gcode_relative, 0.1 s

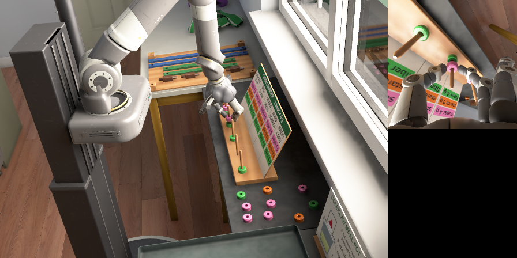R 399 314 73, 15 23 -96, -83 56 0, 24, tips 0 -25 175, 30 111 168, 0 22 178, -30 110 168. Camera 531 -1227 1083, -14 81 -56, 99 10 -11

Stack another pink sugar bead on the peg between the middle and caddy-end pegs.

G91 G1 X-0.4 Y0.6 Z-3.7 A0.0 B0.0 C0.0 S23.8
M100 (thumb) 0.0 -2.1 0.0
M100 (index) 0.0 -0.2 1.1
M100 (middle) 0.0 2.0 0.0
